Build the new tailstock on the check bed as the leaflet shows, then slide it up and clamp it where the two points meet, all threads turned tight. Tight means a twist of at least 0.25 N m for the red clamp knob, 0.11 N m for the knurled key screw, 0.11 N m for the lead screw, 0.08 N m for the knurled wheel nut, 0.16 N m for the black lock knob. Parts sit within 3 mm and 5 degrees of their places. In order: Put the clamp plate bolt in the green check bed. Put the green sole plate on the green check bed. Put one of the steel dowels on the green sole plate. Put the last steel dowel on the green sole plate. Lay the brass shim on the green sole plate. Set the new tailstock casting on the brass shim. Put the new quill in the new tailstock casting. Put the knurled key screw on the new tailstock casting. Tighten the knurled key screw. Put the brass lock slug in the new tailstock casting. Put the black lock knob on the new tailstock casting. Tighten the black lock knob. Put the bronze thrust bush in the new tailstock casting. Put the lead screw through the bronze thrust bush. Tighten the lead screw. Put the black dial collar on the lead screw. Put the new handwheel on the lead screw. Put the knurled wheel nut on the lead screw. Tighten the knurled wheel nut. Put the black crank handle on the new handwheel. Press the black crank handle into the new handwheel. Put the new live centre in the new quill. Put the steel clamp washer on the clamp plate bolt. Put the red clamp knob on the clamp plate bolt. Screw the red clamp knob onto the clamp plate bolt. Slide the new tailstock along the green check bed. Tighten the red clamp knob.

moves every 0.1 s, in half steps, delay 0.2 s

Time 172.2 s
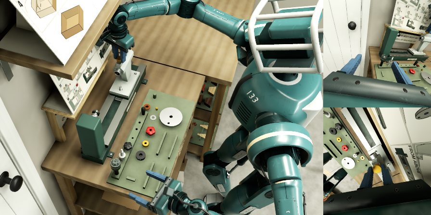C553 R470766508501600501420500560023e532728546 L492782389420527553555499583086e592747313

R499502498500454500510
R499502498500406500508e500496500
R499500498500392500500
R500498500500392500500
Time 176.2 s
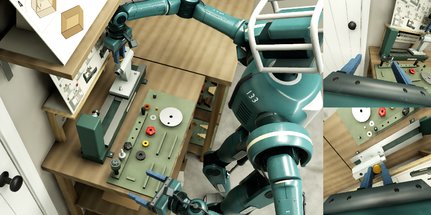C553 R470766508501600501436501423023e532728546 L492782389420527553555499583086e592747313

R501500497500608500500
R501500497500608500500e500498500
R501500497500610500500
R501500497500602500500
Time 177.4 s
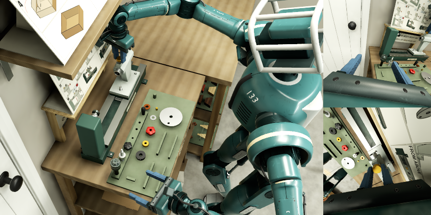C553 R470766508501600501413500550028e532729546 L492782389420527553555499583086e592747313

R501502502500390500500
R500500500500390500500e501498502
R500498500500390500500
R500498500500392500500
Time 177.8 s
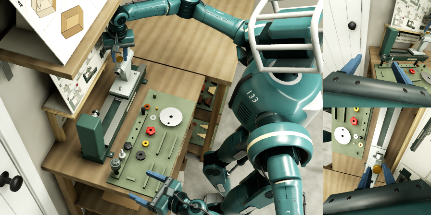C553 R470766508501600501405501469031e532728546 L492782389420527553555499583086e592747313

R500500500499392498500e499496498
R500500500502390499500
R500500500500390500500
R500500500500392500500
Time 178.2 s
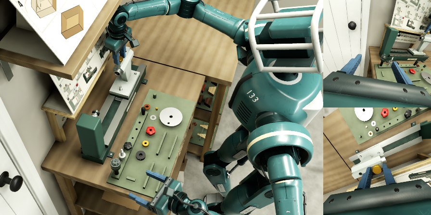C553 R470766508501600500459501409031e532728546 L492782389420527553555499583086e592747313

R500500500500392500500e500496500
R500500500500390500500
R500500500500390500500
R501500502502392499500
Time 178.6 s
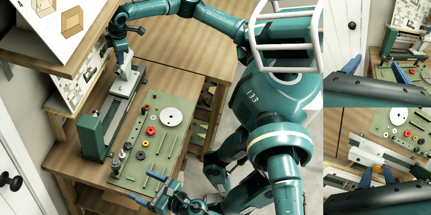C553 R470766508501600500541500409031e532728546 L492782389420527553555499583086e592747313

R500500500502392499500e499494498
R500500500500390500500
R500500500500390500500
R500500500500406500486
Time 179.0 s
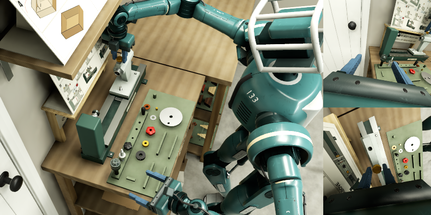C553 R470766508501600501595499469031e532727546 L492782389420527553555499583086e592747313

R500500500500484500500
R500500500500566500500e500496500
R500500500500602500500
R500500500500610500500
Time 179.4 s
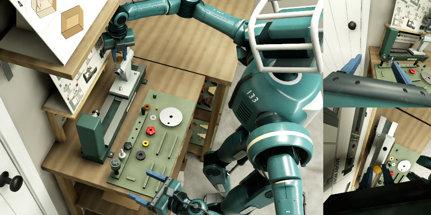C553 R470766508501600501598499522024e532728546 L492782389420527553555499583086e592747313

R500500500500610500492
R500500500500610500500e503496501
R500500500500610500500
R502500499500610500500
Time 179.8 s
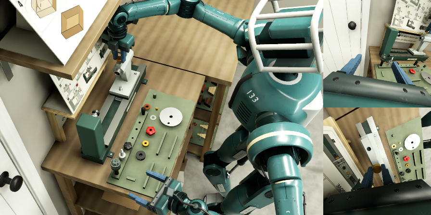C553 R470766508501600501583500445023e532728546 L492782389420527553555499583086e592747313

R502500499500610500500
R502500499500608500500e501496502
R502500499500608500500
R502500499500610500500
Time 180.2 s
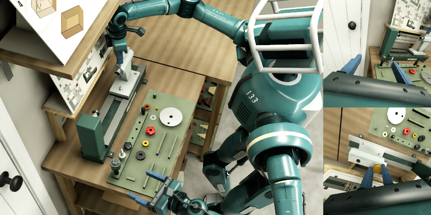C553 R470766508501600501514500401023e532728546 L492782389420527553555499583086e592747313

R502500499500610500500
R502500499500608500500
R501500497500608500500e500496500
R501500497500610500500
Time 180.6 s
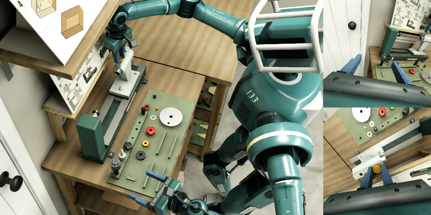C553 R470766508501600500436501423023e532728546 L492782389420527553555499583086e592747313

R501500497500610500500
R501500497502608499500
R501500497500608500500e500498500
R499500498500602500500
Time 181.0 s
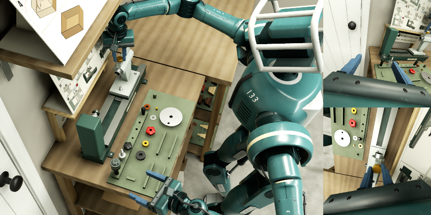C553 R470766508501600500400501497023e532728546 L492782389420527553555499583086e592747313

R499500498500564500500
hold
hold
hold
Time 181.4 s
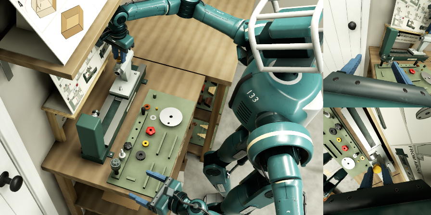C553 R470766508501600501420500561023e532728546 L492782389420527553555499583086e592747313

R499500498500454500510
R499500498500406500508
R499500498500390500500e500496500
R500500500500392500500
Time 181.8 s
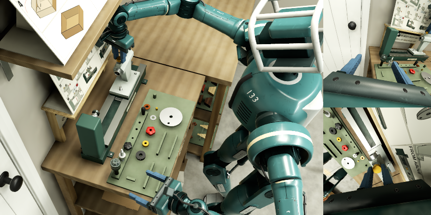C553 R470766508501600501413501550025e532728546 L492782389420527553555499583086e592747313

R501500502500392500500
R501502502500390500500
R500500500500390500500e503496503
R500500500499390498500
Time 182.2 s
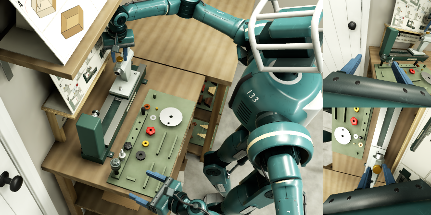C553 R470766508501600501405501469031e532728546 L492782389420527553555499583086e592747313

R500498500499392498500
R500500500500392500500
R500502500500390500500e500496500
R500500500500390500500
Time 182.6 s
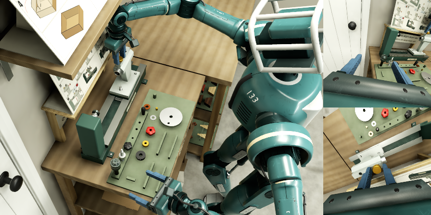C553 R470766508501600500459501409031e532728546 L492782389420526553555499583086e592747313

R500498500500392500500
R500500500500392500500
R500502500500392500500e500496500
R500500500500390500500
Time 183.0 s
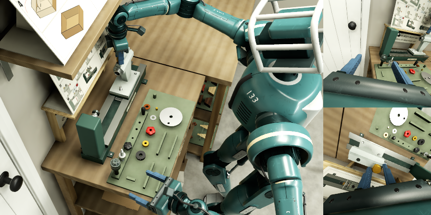C553 R470766508501600500541500409031e532728546 L492782389420526553555499583086e592747313

R500500500500390500500
R500500500500390500500
R500500500500390500500e500496500
R500500500500392500500
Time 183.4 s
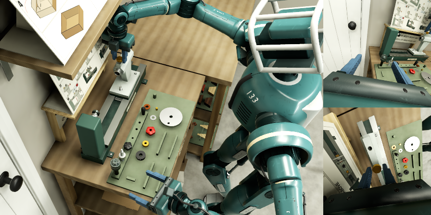C553 R470766508501600500595499469031e532728546 L492782389420527553555499583086e592747313

R500500500500392500500
R500500500500406500486
R500500500500480500500
R500500500501560502500e501494502
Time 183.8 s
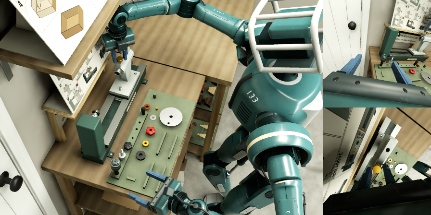C553 R470766508501600500587499550031e532728546 L492782389420527553555499583086e592747313

R500500500501594502500
R500500500500600500500
R500500500500602500492
R500500500500602500500e503498501
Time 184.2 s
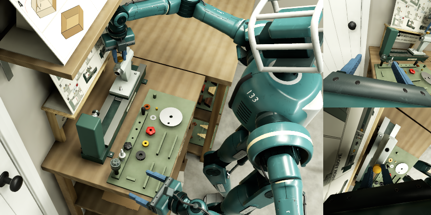C553 R470766508501600501596499529023e532727546 L492782389420527553555499583086e592747313

R500500500500600500500
R500502500500600500500
R500502500500600500500
R500502500500600500500e503498503
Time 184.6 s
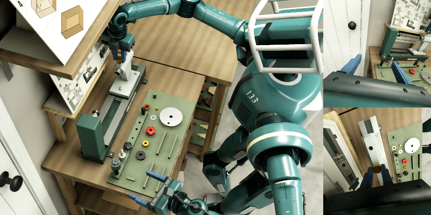C553 R470766508501600501589499454023e532727546 L492782389420527553555499583086e592747313

R502502499501602502500
R502502499501602502500
R502502499500600500500
R502502499500600500500
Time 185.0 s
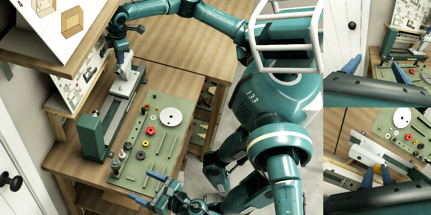C553 R470766508501600501531500405023e532727546 L492782389420527553555499583086e592747313

R502502499500600500500e497498499
R502502499500600500500
R501502497500600500500
R501502497500598500500e503498501
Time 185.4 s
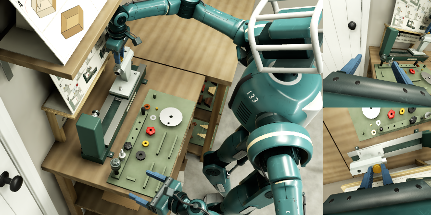C553 R470766508501600501456501410023e532728546 L492782389420527553555499583086e592747313

R501502497500584500500
R501502497500570500500
R501502497498562501500
R501502497498562501500
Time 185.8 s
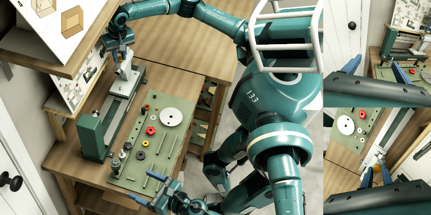C553 R470766508501600501408501461023e532728546 L492782389420526553555499583086e592747313

R500502500500562500500
R499500503499558498500
R501500502499538498500
hold
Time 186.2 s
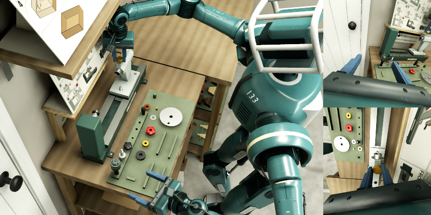C553 R470766508500600501400500506024e532728546 L492782389420527553555499583086e592747313

hold
R500500500500502500512
hold
hold
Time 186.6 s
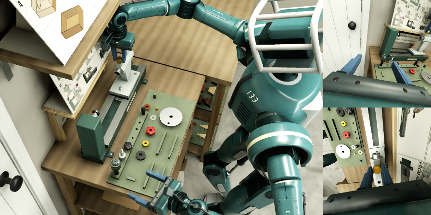C553 R470766508501600500402501522023e532729546 L492782389420527553555499583086e592747313

R500500500
R500498500
R500488500
R505474498500500500490
R523464488e508474507
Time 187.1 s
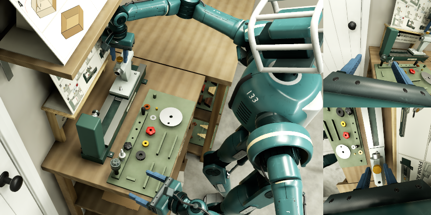C553 R470766508501600500403501523035e532729546 L492782389420527553555499583086e592747313

R543466479500492500500e517466519
R561496470500468500500e521486528
R570536466500446500500
R565564473500442500500
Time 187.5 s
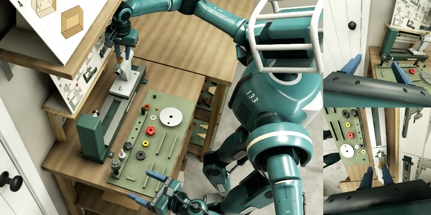C553 R475760505501600500402501520025e534724548 L492782389420527553555499583086e592747313

R555580480500446500500
R547588483499452498500
R543590488499456498500
R539592489500458500500e516536517
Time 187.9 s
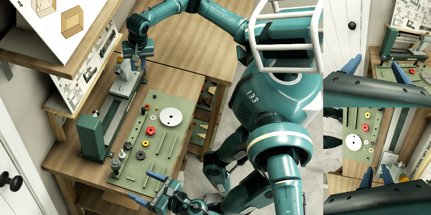C553 R489772499500600501402500480025e538729555 L492782389420527553555499583086e592747313

R536592493500460500500
R534592493500462500500
R532594492500462500500
R530594493500460500500
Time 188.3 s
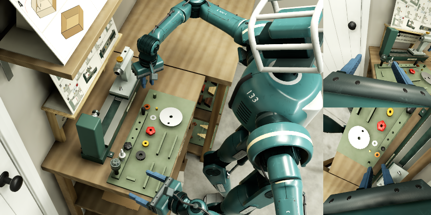C553 R498792497500600501414500449025e542738558 L492782389420527553555499583086e592747313

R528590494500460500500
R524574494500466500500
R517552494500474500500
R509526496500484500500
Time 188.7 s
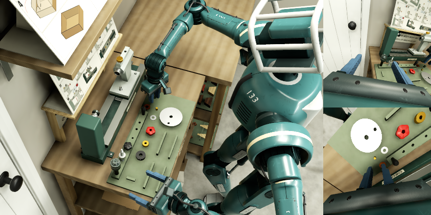C553 R505813496500600501433501425025e544747559 L492782389420527553555499583086e592747313

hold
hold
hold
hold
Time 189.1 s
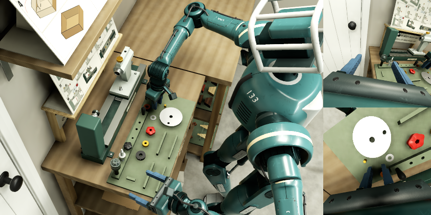C553 R507820495500600501444501417025e544750558 L492782389420527553555499583086e592747313

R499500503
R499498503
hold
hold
